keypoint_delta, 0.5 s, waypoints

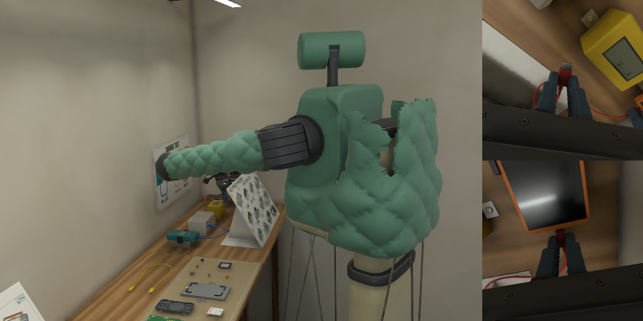R -57 737 2224, -1 100 1, 27 0 96, 11. L -101 679 2006, 14 99 4, -25 0 97, 15. Base. Camera 791, -1 23 97, 100 3 0

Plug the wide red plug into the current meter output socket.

R493500502501500511495500490 L500500500503501486496501515 B500500500
